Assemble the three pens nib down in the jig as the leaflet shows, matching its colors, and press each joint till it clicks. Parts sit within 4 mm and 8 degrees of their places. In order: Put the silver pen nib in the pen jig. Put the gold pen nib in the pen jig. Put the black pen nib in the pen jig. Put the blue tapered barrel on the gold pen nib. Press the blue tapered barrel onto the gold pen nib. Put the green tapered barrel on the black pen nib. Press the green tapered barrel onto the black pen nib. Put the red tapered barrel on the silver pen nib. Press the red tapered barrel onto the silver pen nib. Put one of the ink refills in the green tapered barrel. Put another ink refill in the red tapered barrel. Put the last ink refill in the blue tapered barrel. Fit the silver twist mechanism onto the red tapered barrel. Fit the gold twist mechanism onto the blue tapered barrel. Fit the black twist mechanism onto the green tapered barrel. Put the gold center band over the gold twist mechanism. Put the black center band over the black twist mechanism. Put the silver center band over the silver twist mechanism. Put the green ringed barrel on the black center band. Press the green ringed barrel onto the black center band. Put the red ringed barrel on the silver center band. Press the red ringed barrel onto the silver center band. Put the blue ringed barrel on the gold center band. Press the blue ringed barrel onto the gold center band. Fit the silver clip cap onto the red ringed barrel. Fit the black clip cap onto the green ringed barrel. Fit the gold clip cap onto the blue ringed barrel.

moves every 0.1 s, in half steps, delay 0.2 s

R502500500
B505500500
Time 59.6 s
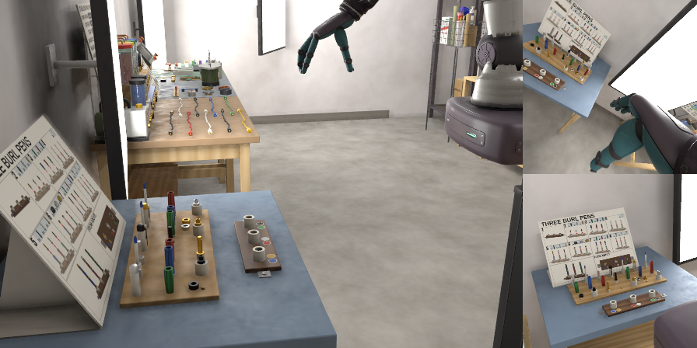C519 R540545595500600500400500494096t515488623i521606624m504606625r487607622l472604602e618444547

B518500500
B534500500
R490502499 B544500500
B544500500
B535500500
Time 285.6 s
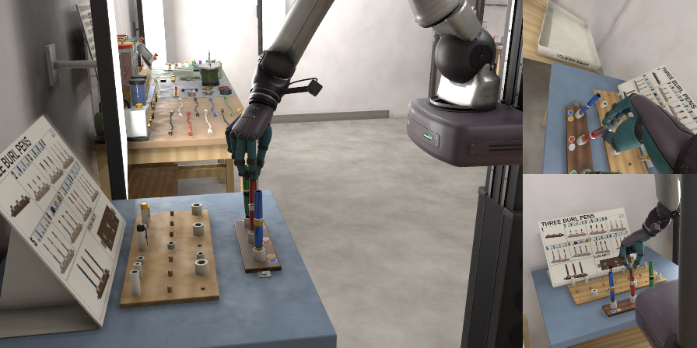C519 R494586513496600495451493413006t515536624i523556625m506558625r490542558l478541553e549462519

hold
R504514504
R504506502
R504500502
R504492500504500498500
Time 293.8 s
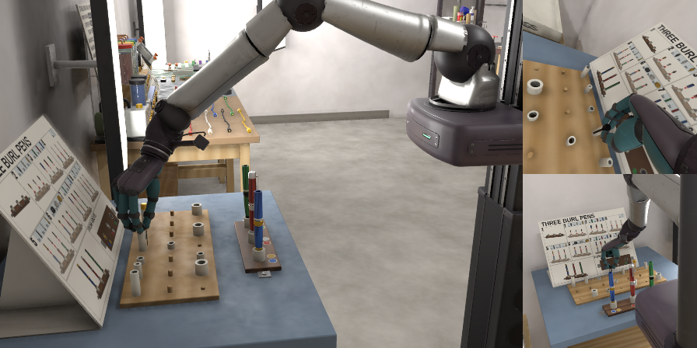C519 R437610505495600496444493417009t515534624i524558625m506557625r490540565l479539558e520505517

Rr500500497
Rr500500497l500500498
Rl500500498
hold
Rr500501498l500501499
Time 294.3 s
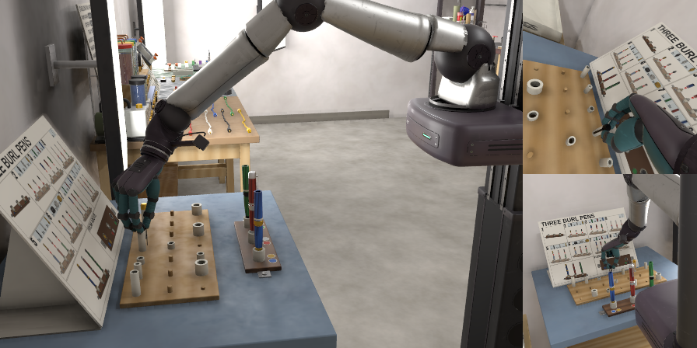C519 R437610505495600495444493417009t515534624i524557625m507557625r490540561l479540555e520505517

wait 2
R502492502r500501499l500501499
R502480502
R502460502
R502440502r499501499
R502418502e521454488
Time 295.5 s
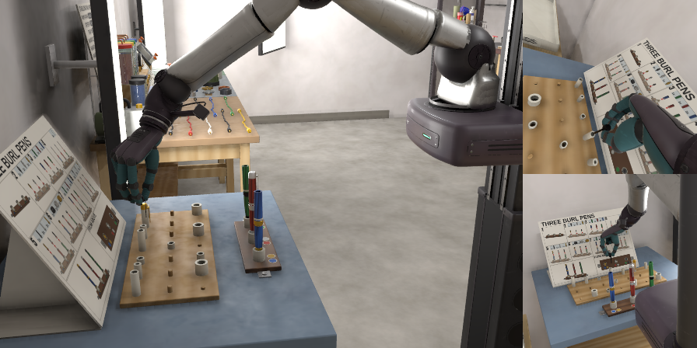C519 R439593506494600496444493417009t515534624i524557625m506557625r490542557l478541552e524495515

R614430558500498498500e566402516
R624438563e568408520
R628448567500496498500e570416522
R631456569e571422526
R633466571e567432528
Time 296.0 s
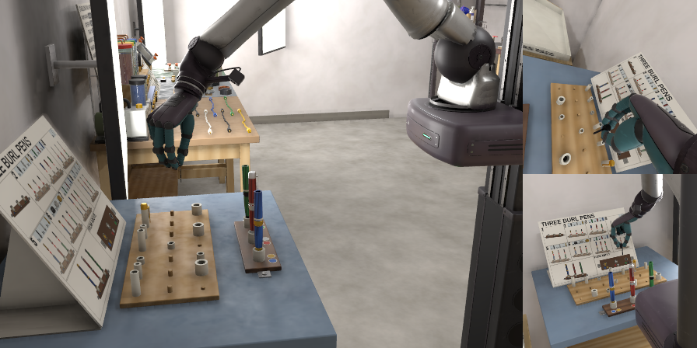C519 R458578515495600496445493417009t515534624i524557625m506557625r490542557l478541552e536475518

R633474571e563440529
R626488567500498498500e553452529
R614502558e541466527
R584514545
R555520529500498498500
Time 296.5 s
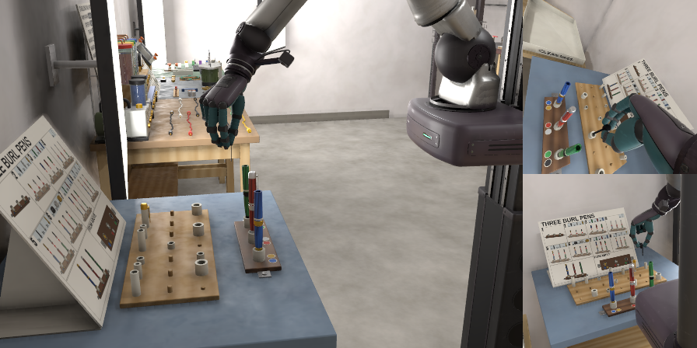C519 R483573528495600495446493416009t515534624i524557625m506557625r490542557l478541552e549461523

R529516513
R515512507
hold
hold
hold
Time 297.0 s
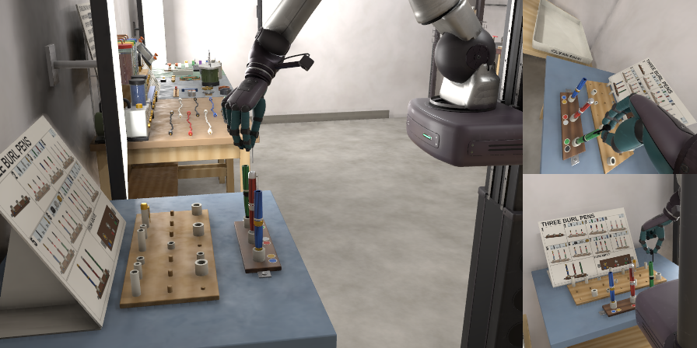C519 R492576533495600495447494416009t515534624i524557625m506557625r490542557l478541552e551459526

hold
R496504500502500498500
R492510499
R492520499502502498500
R494528499
R496532500
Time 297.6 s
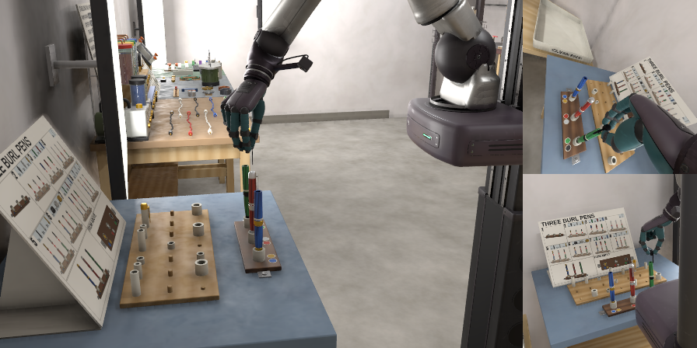C519 R491577533497600496446495416009t515534624i524557625m506557625r490542557l478541552e551460526

R498530500
R498526500
R502520502
R502514502
R504512502
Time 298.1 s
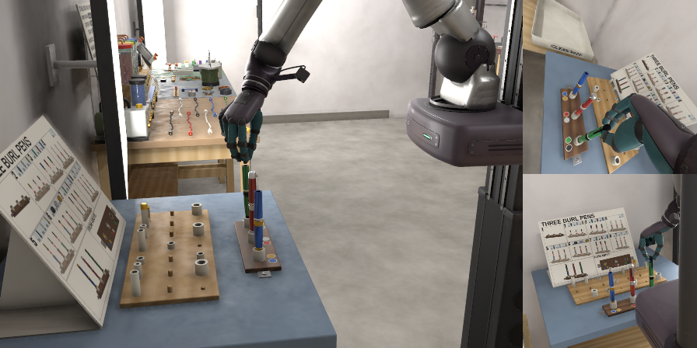C519 R490582532497600496446495416009t515534624i524557625m506557625r490542557l478541552e546463526

R506510501
R508510501
hold
hold
hold
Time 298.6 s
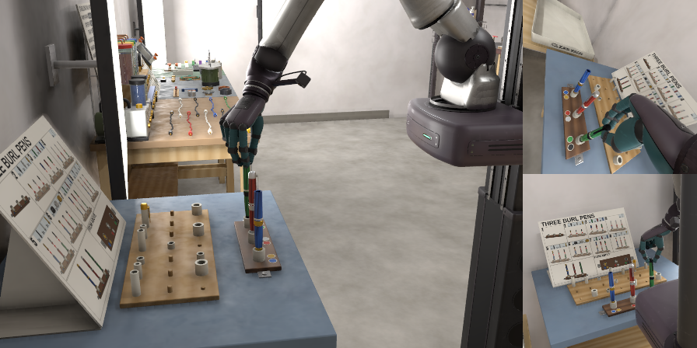C519 R490585533497600496446495416008t515534624i524557625m506557625r490542557l478541552e545465527

hold
R504502502500498500500t502512496i499495498m499493497r500500501l500500501
R508502503t503520493i499491497m499490495
R508506503t503523491i498489496m499489494r500501500l501500500
R506512503r500501499l500500499
R504516502m499489495r500501498
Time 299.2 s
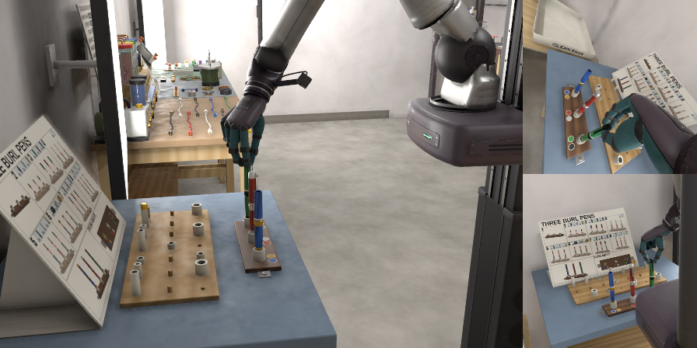C519 R491585533497600496446495416007t516535624i524557625m506556625r490542558l478541553e545465527

R504518502
Rm500489495
hold
R504506502t501519493i497489495l501500499
R502498500502500498500
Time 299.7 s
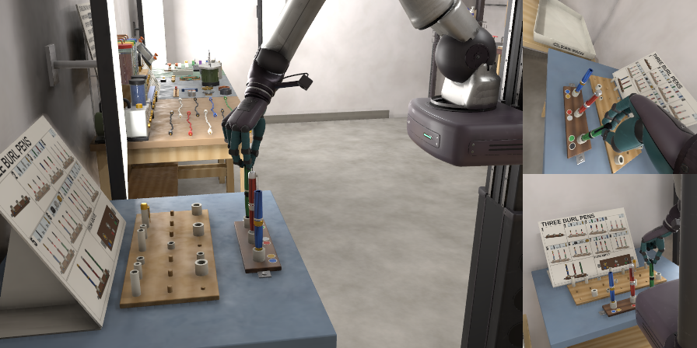C519 R491586533496600496446495416005t516537623i524557625m505556624r490543556l478541552e544465527

R502492500504500496500e507496485
R502486500508500495500e510492479
R502482500508500495500
R502480500508500497500
hold
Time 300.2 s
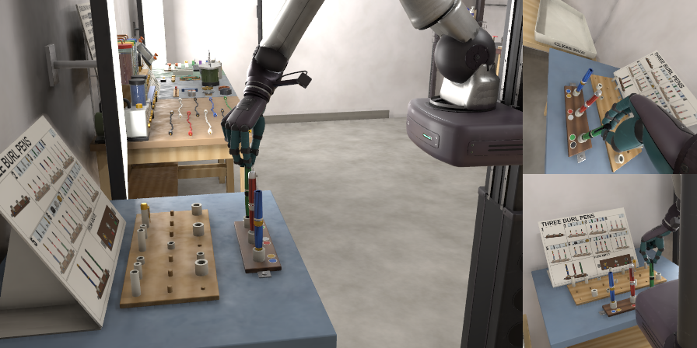C519 R491585533498600498446498416006t516536623i524557625m506556625r490543556l478541551e545465526

hold
hold
hold
R500504500500496498500
R500510500500492498500t500520492
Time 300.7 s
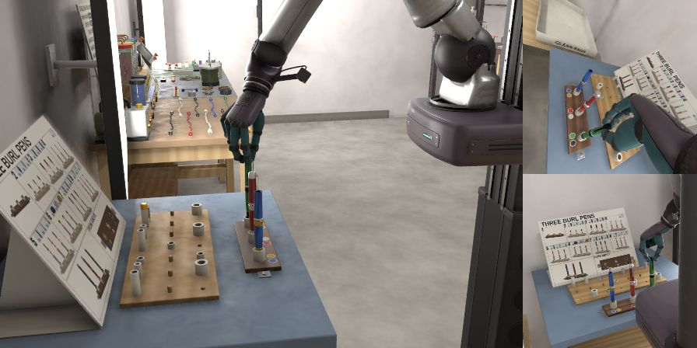C519 R491583533499600501446501416006t516536623i524557625m506556625r490543556l478541551e547463524

R500514502
R500514502500494500500
R502510502500496500500
R502506502
hold
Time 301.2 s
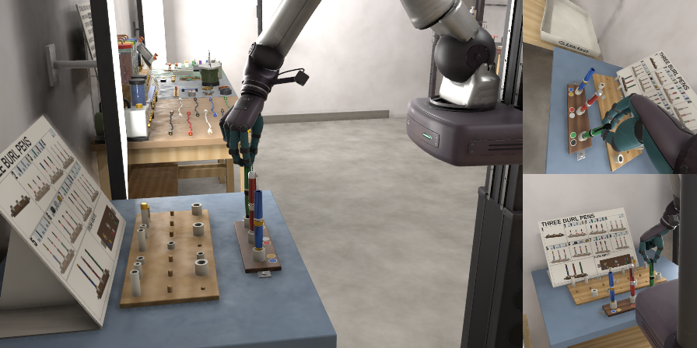C519 R491585533500600501449501414006t516536623i524557625m506556625r490543556l478541551e545465524

hold
Rt499520493
hold
hold
Rt499510496i499494498m500494497
Rt500500499i500500501m500499500
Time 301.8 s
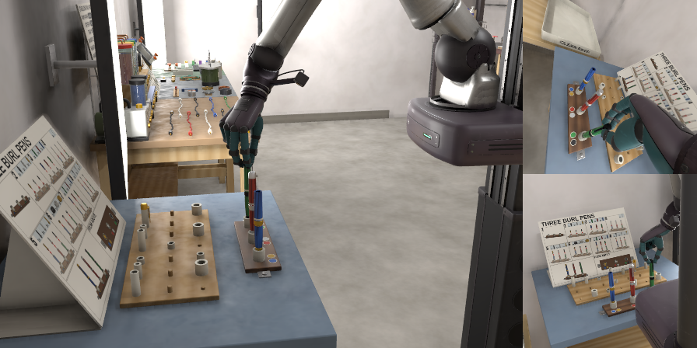C519 R491586533500600501450501413006t516536624i524557625m506556625r490543556l478541551e544465524

Rt500498500i500502500m500502500
Rt500496500i500504500m500504500
Rt500491500i501512500m500512500r500499502l500499501
Rt499489500i500512500m500512500r500499504l500498505
Rt499494501i500507500m501508500
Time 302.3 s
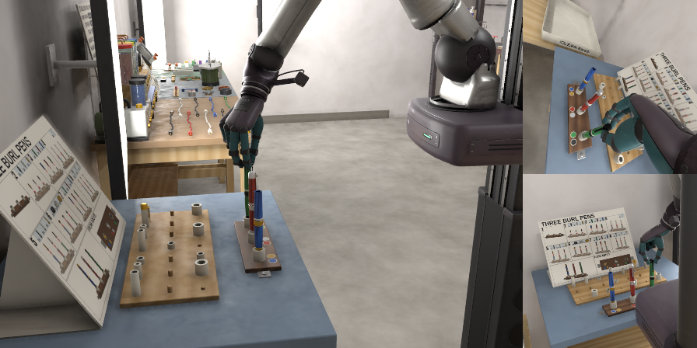C519 R491586533500600501450501413011t516533624i524559625m506558625r490543556l478541551e544465524

Rm501502500r500499506
R502492500
R504480500r500499505l501500502
R504470502r500499503
R504464502r500500502
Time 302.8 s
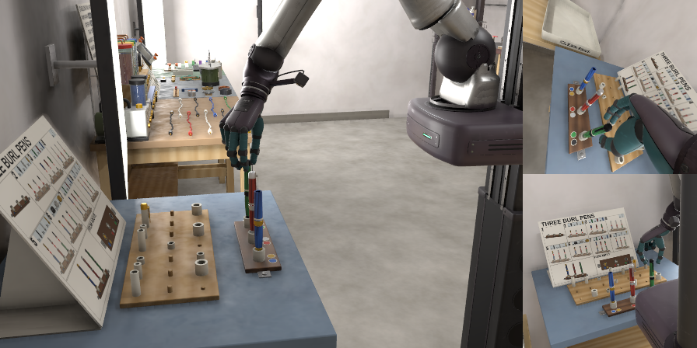C519 R491586533500600501450501413029t515525625i524569625m506569625r490541563l478539556e544465524

R502468502r500500501l500500502
R502476502
Rl500500502
hold
hold
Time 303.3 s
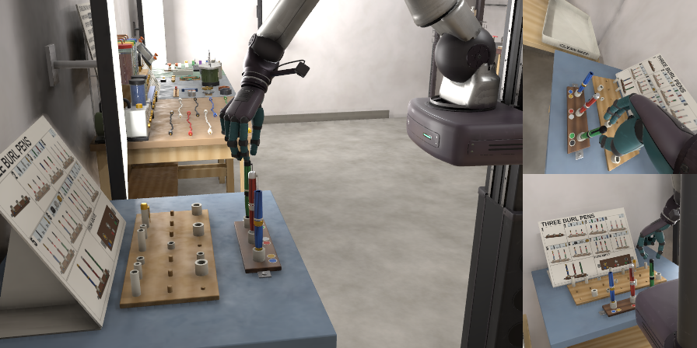C519 R491581533500600501450501413029t515525625i524569625m507569625r490540566l479539558e548462524

hold
R498488500
R492478501
R468476501498500502500
R438480501498502502500e480520496
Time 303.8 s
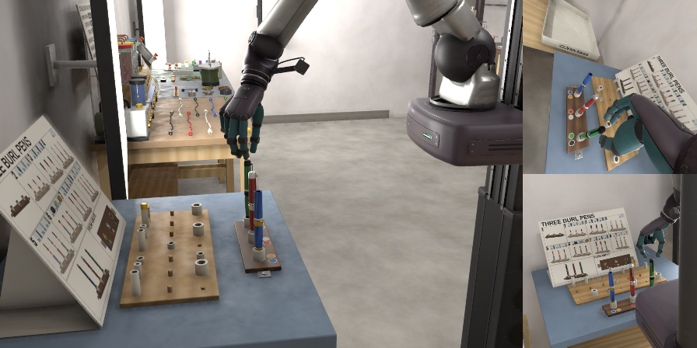C519 R491579533500600501450501413029t515525625i524569625m507569625r490540566l478539559e548462524

R404496503496504502500e451542496
R378512503496504502500e432562500
R364530502496504504500e418578507
R360542502496504504500e415590512
R362552502496506504500e415600518
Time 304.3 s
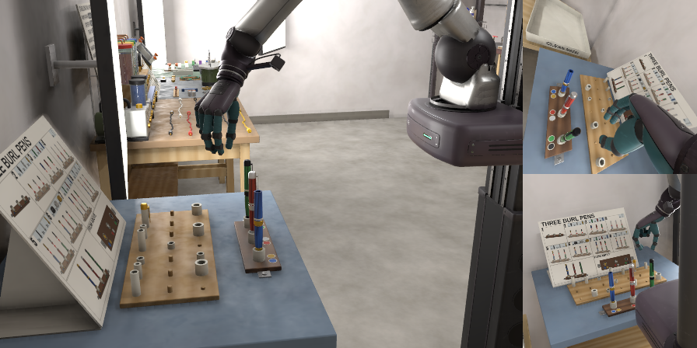C519 R475577533499600500449499414029t515525625i524569625m507569625r490540566l478539559e543466524

R364560502494506505500e420610521
R366570502495506507500e422622527
R372580503495506507500e428630530
R390590504
R412592504496506504500
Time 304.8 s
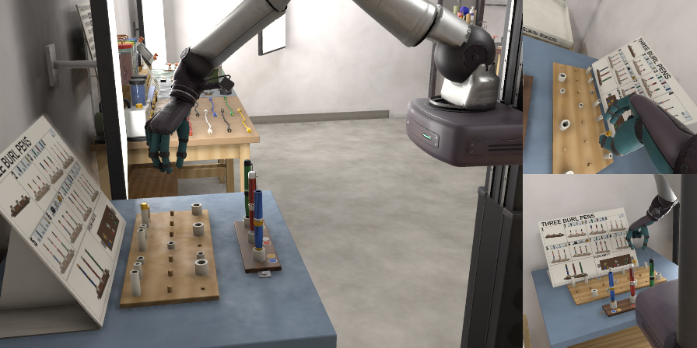C519 R448589533497600497446496416029t515525625i524569625m507569625r490540566l478539559e527486527

R446586503
R472574500
R490558501
R498542500
R502526500
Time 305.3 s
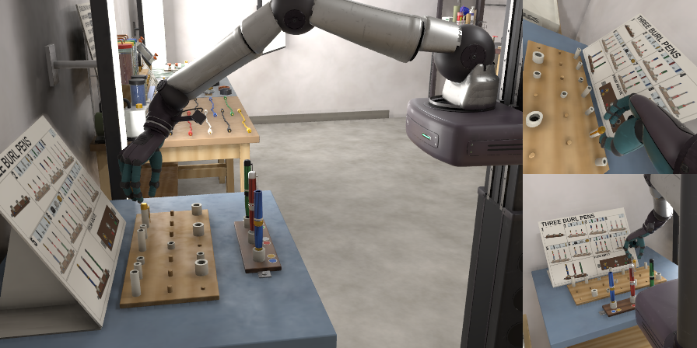C519 R434605534496600495444494417029t515525625i524569625m507569625r490540566l478539559e518507532

hold
R502506502
hold
R502500502
hold
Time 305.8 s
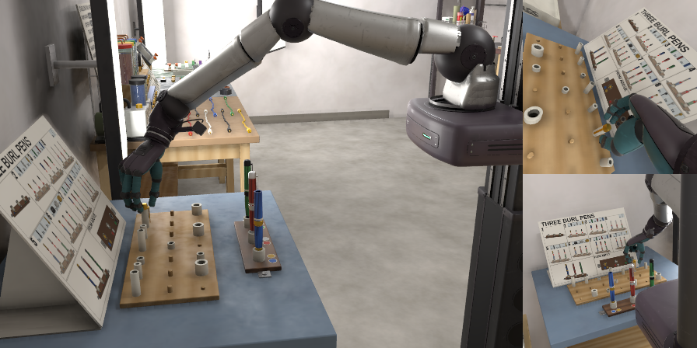C519 R434610534495600495444493418029t515525625i524569625m507569625r490540566l478539559e517511533

hold
Rt500506500i500495500m500495500
hold
Rt500506500i500494500m500495500
Rt500506500i500494500m500495500
Rt500505500i500494500m500495500
Rt500505500i500494500m500495500
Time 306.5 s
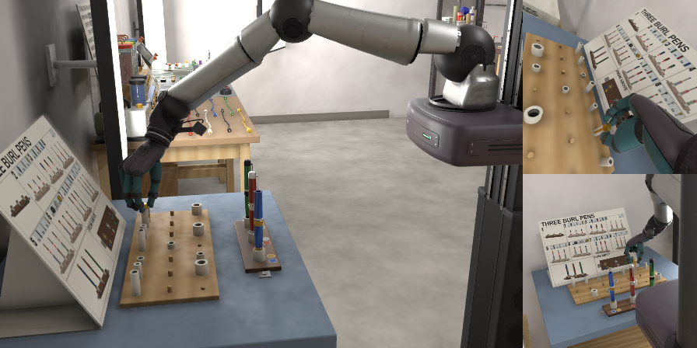C519 R434610534495600495444493418019t515531625i524564625m507564625r490540566l478539559e517511534

Rt500506500i499494500m500495500
Rt500503499i499498500m500499500
Rt501507497i499497498m500498498r500500498l500500499
Rt501509497i499497498m499497498r500500497l501500497
Rt501507497m499498498
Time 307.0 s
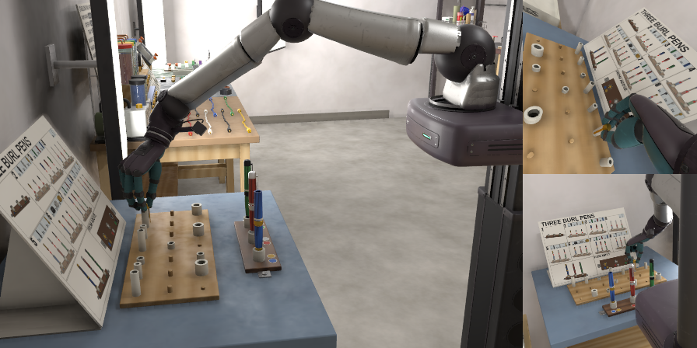C519 R433610534495600495444493418009t515535626i524558626m507559626r490540566l478539559e517511534

Rt500505498i499497499m500498499r500500497
Rr500500497l500500498
Rt500505499
Rr500501498l500501498
hold
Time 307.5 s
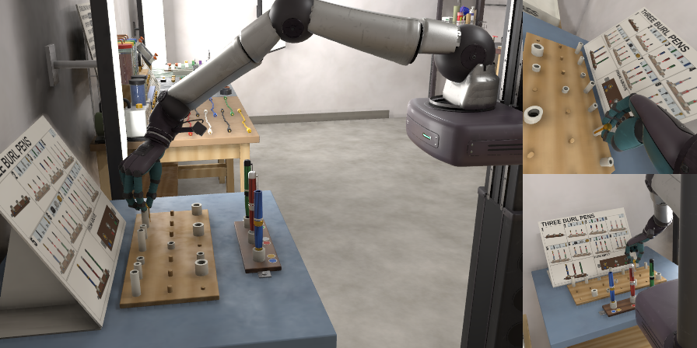C519 R434610534495600495444493418009t515535624i524558625m506559625r490540561l479539556e517511534

hold
R502490500
R502480500
R502458500
R504440500e509466487
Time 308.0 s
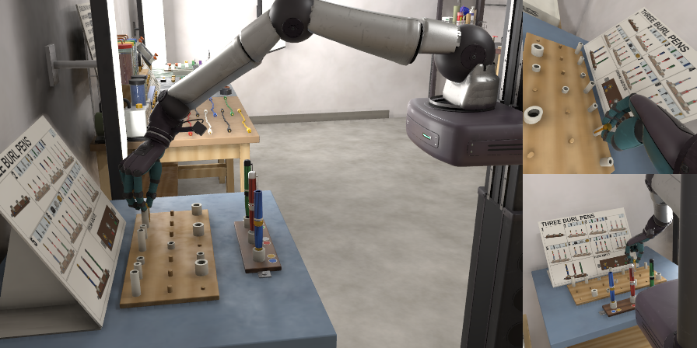C519 R434609534495600495444493418009t515535624i524558625m506559625r490541560l479540554e517511534

R504420500e513454485
R508408497e517446482
R525406486
R546412474
R575420457500498500500
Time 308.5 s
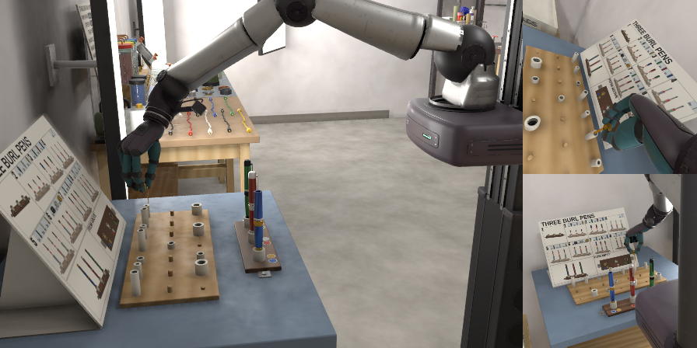C519 R434597534495600495444493418009t515535624i524558625m506559625r490541560l479540554e519504531

R597426443
R612436432t500506498r500501499e574388447
R622444425500498498500t500507498m500497499l500500499e580394447
R626454423i500496499r500501498e584404450
R630460422500498498500l500501498e589410460
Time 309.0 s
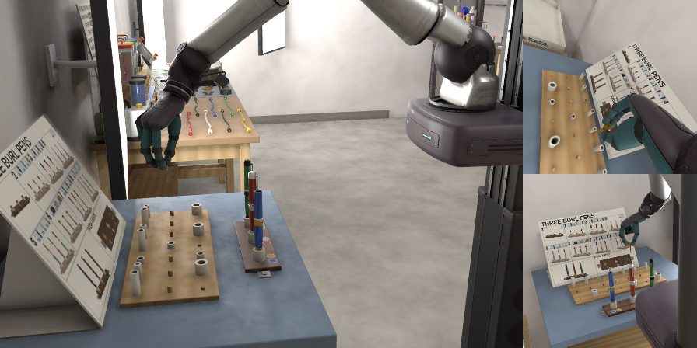C519 R449582524494600495444493417009t515536624i524558625m506560625r490541560l479540554e529483524

R632466422500498498500e592416468
R632468422i499497499e594422474
R632474422500498498500e595430480
R632480422500498498500e593438486
R626492429e583448491
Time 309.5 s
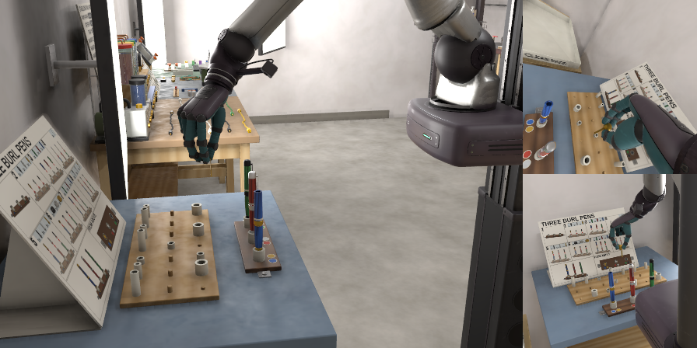C519 R474574508495600495445493417008t515536624i524558625m507560625r490542558l478541552e546465516

R613502436500498498500e568460494
R586512454e542478494
R556518471
R529516485
hold
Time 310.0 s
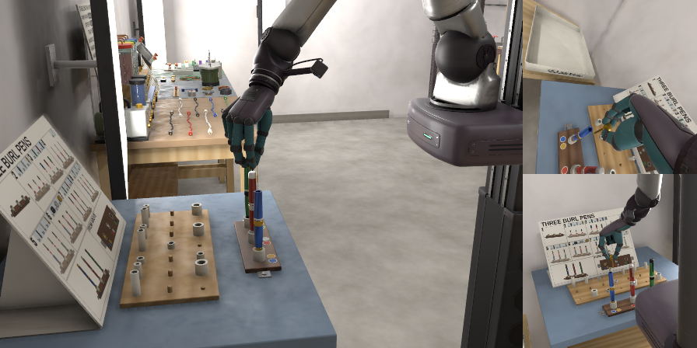C519 R495574495495600495446493416008t515536624i524558625m507560625r490542558l478541552e562455514

R508506499
hold
hold
hold
R502508502
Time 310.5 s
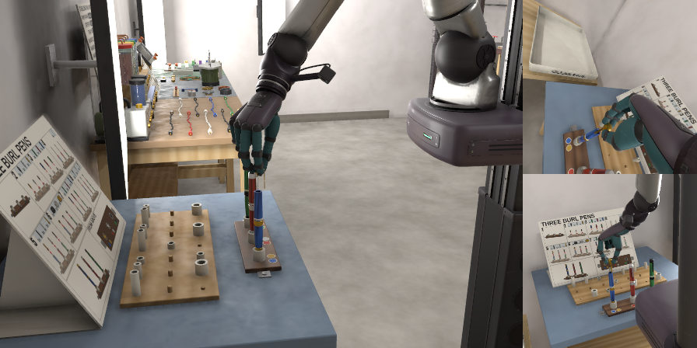C519 R498576494496600495446494416008t515536624i524558625m507560625r490542558l478541552e562455513

R504516502
R502528500
R500534500
R498534500
R498528502
R500520502
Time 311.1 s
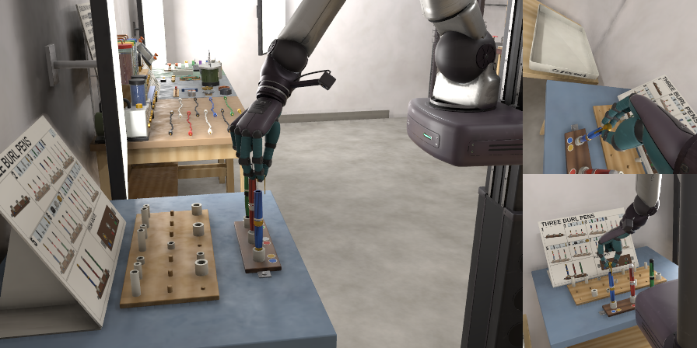C519 R498580493496600495446494416008t515536624i524558625m507560625r490542558l478541552e559457512

R502516502
R502514502
R502512502
R500508502
hold
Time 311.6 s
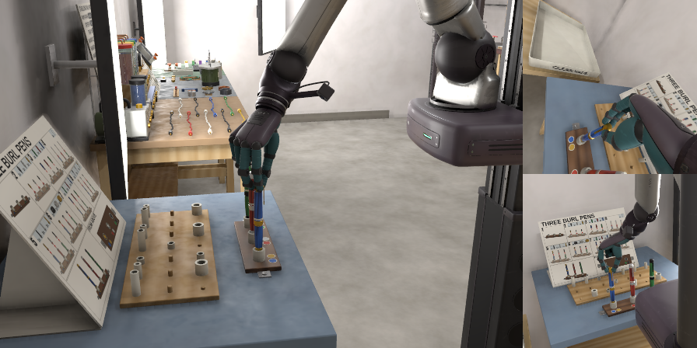C519 R497584493496600495446494416008t515536624i524558625m507560625r490542558l478541552e556459511

hold
Rt502507498m499496499r499500499
hold
hold
Rt501513496i499494498m500494498
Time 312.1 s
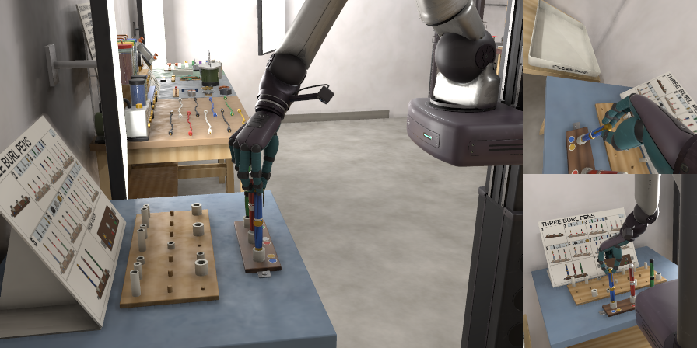C519 R497585493496600495446494416008t515536624i524558625m507560625r490542558l478541552e555460511

R504502502t502520492i498490496m500491496
R504506502t502523491i498489496m500490495
R504512502i497488496m499489495r500501499l500500499
R504514502
R502516502
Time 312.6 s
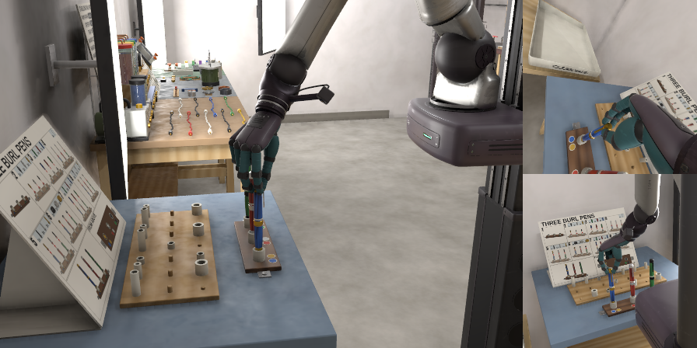C519 R497585493496600495446494416006t516537624i524557625m506559625r489542557l478541552e555460511

R502516502
R502514504500502498500
R504506504
R504498504
R504492502504500498500
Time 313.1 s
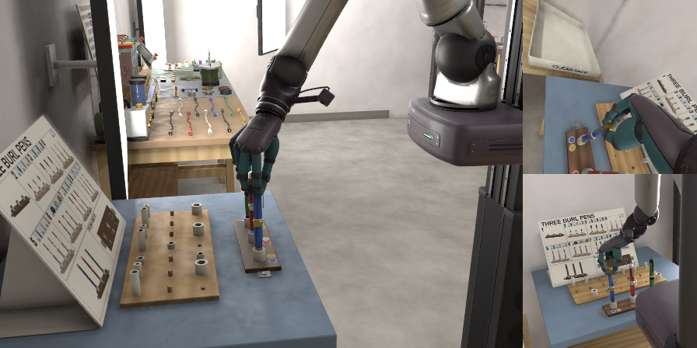C519 R497586493495600495446493416005t515538624i523556625m505558624r490543557l478541551e554461511

R502486500506500495500
R500482500508500495500
R500480500506500495500
hold
hold
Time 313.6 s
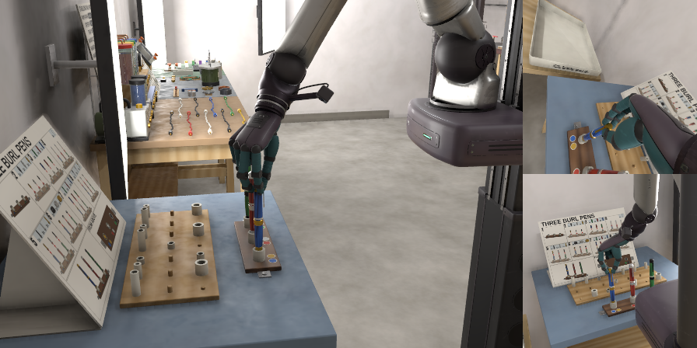C519 R497585493498600497445496416005t515538624i523557626m505558625r490543557l478541551e556459511

R502496502502500500500t501521491i498489495m501489495r500500499
hold
R502498502
hold
hold
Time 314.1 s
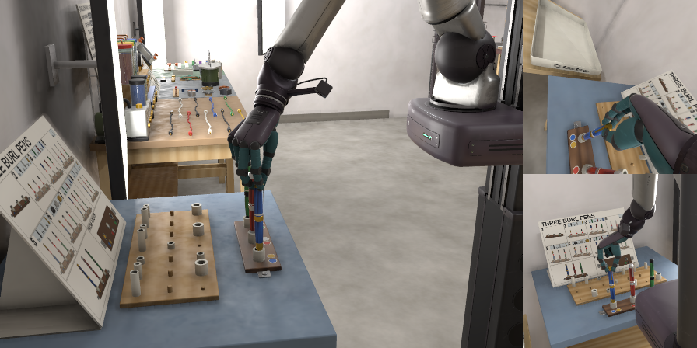C519 R497583493499600499445498416005t515537624i523557625m505558625r490543556l478541551e557458511

R500504502500492500500
R500510504500486500500
R500514504500486500500
R500514504500488500500
R502510502
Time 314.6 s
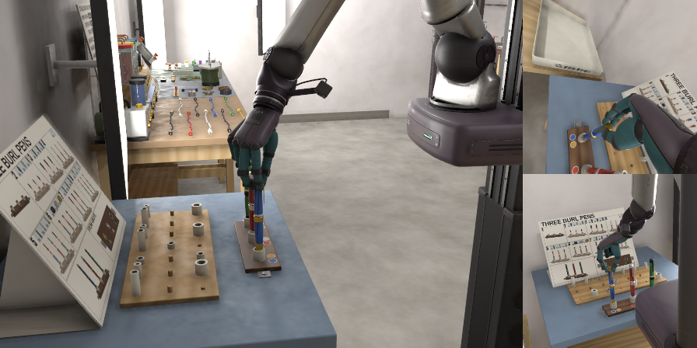C519 R497584493499600499448499415006t515537624i524556625m506559625r490543556l478541551e556459511

R502506502
R502504502
hold
hold
Rt500516494i498492497m500492496
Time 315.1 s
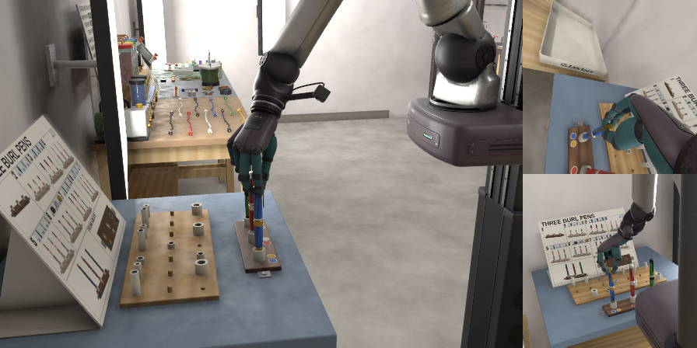C519 R497586493499600499452499412005t515537624i524556625m506558625r490543556l478541551e554460511

Rt500506498i499497499m500497499
Rt500499500i500501500m500501500
Rt500497500i500503500m500503500
Rt500495500i500505500m500505500
Rt500489500i500511500m500511500r500500503l500500503
Ri500510500r500499504l500499503
Rt500494500i500506500m500504500r500498507l501498506
Rr500499504l501499504
